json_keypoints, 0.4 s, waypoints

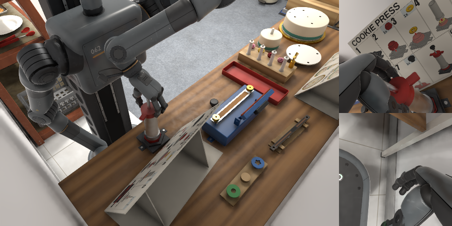R 95 -216 371, -47 5 -88, 69 -61 -40, 66, tips 16 5 124, 27 88 125, 6 88 125, -13 40 67. L 318 -26 985, 0 2 -100, -97 -25 -1, 49, tips 17 -11 124, 26 -77 125, 6 -76 125, -13 -42 57. Base. Camera 764 -356 1621, -47 44 -77, 70 71 -2
{"right": {"points": [151.0, -222.0, 476.9, 65.4, -190.0, 387.9, 124.9, -242.5, 353.7], "thumb": [16.3, 5.2, 123.5], "index": [27.3, 88.0, 124.6], "middle": [5.6, 88.3, 124.6], "ring": [-13.1, 40.4, 66.5]}, "left": {"points": [318.0, -28.4, 1105.2, 284.4, -34.7, 985.1, 351.5, -17.0, 985.4], "thumb": [17.0, -10.8, 123.6], "index": [26.3, -77.4, 124.6], "middle": [5.6, -75.9, 124.5], "ring": [-13.5, -41.8, 56.9]}, "base": [0.0, 0.0, 0.000]}

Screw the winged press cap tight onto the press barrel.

{"right": {"points": [151.1, -221.9, 477.2, 65.1, -189.7, 388.4, 125.3, -242.8, 353.9], "thumb": [16.3, 5.3, 123.5], "index": [27.8, 88.1, 124.6], "middle": [5.6, 88.4, 124.6], "ring": [-13.2, 40.4, 66.6]}, "left": {"points": [317.8, -29.7, 1103.1, 296.4, -13.0, 983.0, 343.3, -42.4, 983.3], "thumb": [19.5, -41.0, 117.7], "index": [25.4, -62.2, 122.5], "middle": [5.6, -60.9, 120.3], "ring": [-13.3, -41.8, 56.8]}, "base": [-0.3, 0.0, -0.001]}
